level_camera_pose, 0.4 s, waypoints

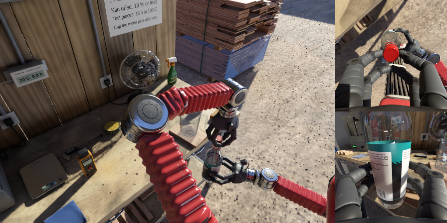R 209 816 583, -96 0 27, 27 1 96, 64, tips 18 -42 146, 18 38 146, -18 39 146, -18 -41 146. L 209 624 567, 0 100 0, 99 1 14, 28, tips 18 21 147, 18 -23 146, -18 -7 142, -18 5 142. Camera 1822, 0 64 77, 100 0 0
R552704396404500527527501596064t500500500i500500500m500500500r500500500 L552656392500600500599501514028t500500500i500500500m500500500r500500500

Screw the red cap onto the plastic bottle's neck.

R552704396404500527527501596050t500518497i500471493m500470493r500532493 L553657392500600500599501514013t500481493i500526490m500509495r500492495
